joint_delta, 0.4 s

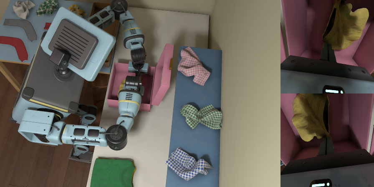R joints 120 4 -95 94 89 -79 1, 433 84 859, 0 11 -99, 100 0 0, 2. L joints 122 54 -99 121 89 -78 -24, 438 212 857, 1 -10 -100, -100 2 -1, 2. Torso joints 367. Base. Camera 578 -639 2399, -7 43 -90, 99 13 -1

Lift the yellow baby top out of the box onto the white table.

R527503518533523483528499 L525517519539528473520499 B500500500
